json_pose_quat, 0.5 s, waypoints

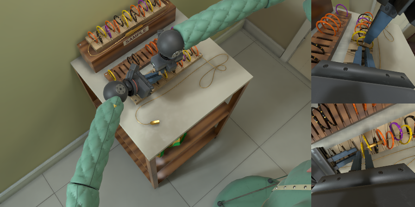R 763 23 67, 17 -3 -98, -21 -98 0, 11. L 772 54 36, -5 -90 -43, -100 5 0, 10. Camera 337 422 1017, 32 -26 -91, -67 -74 -2
{"right": {"position": [0.763, 0.023, 0.067], "rotation": [0.008, 0.991, -0.103, 0.087], "gripper": 0.011}, "left": {"position": [0.772, 0.054, 0.036], "rotation": [0.389, 0.580, -0.613, 0.369], "gripper": 0.010}}

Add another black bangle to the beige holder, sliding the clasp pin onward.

{"right": {"position": [0.870, 0.055, 0.083], "rotation": [-0.001, 0.996, -0.044, -0.080]}, "left": {"position": [0.773, 0.054, 0.036], "rotation": [0.389, 0.581, -0.613, 0.369]}}
